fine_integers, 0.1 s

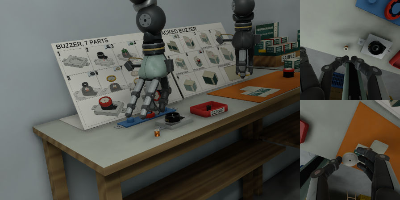R 350 -364 97, 2 -3 -100, 26 -96 3, 39, tips 0 -29 145, 23 25 147, 0 28 147, -23 25 146. L 426 79 79, -1 0 -100, 0 -100 0, 3, tips 0 11 145, 23 -103 129, 0 -10 147, -23 -103 129. Base. Camera -58 764 318, 58 -78 -25, -81 -58 -9
35049,-36374,9723,30838,4121,266,3892,0,-2893,14512,2303,2508,14653,0,2769,14690,-2303,2507,14635,42601,7931,7864,31387,-74,-164,345,0,1132,14474,2303,-10260,12907,0,-984,14676,-2303,-10259,12909,0,0,0

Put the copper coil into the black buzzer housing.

35057,-36407,9704,30842,4117,265,2393,0,-2651,14477,2303,2454,14630,0,2396,14632,-2303,2505,14639,42788,9264,6981,31409,-80,-185,366,0,1174,14521,2303,-10238,12949,0,-958,14685,-2303,-10237,12950,5,-14,1
